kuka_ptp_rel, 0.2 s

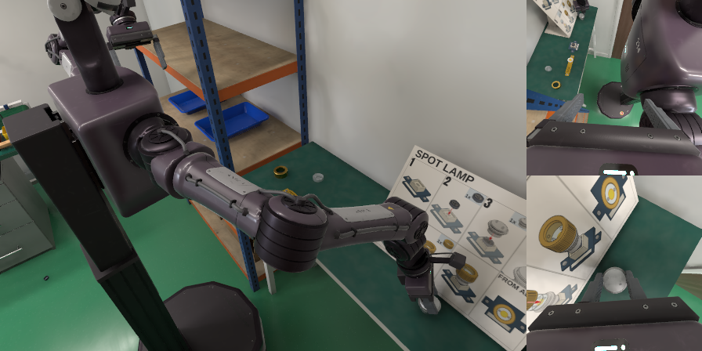R joints 90 85 -118 83 -48 -17 -34, 429 -637 840, 22 -36 -91, -86 -52 0, 41. L joints 4 97 65 137 -84 82 -97, 199 177 1283, -13 -59 -80, -99 5 12, 110. Torso joints 748. Base. Camera -88 -788 1621, 43 65 -63, 78 -62 -11

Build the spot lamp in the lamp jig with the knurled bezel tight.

R: PTP_REL {A1 1.43, A2 2.31, A3 1.58, A4 2.80, A5 -1.74, A6 -1.24, A7 -2.71}
R: GRIP(30.9)
